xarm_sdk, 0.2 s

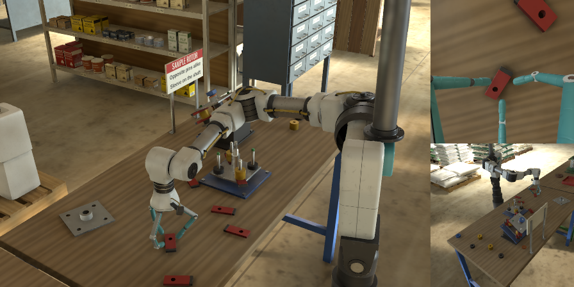R 558 -3 6, 0 0 -100, 90 44 0, 51, tips 0 -32 171, 28 16 171, -27 16 171. Base. Camera 44 1062 988, 28 -83 -48, -95 -31 -1
arm.set_servo_cartesian([558.1, -2.7, 6.4, 179.8, 0.0, 115.9])
arm.set_gripper_position(247)
arm.move_thumb(0.0, -31.8, 171.4)
arm.move_index(27.5, 16.0, 171.5)
arm.move_middle(-27.4, 16.0, 171.2)
base.move(0.0, 0.0, 0.0)

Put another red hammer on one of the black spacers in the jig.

arm.set_servo_cartesian([558.2, -2.3, -17.7, 179.7, -0.1, 115.4])
arm.set_gripper_position(245)
arm.move_thumb(0.0, -32.0, 171.5)
arm.move_index(28.3, 16.8, 171.6)
arm.move_middle(-27.7, 16.1, 171.3)
base.move(-0.1, 0.0, 0.0)
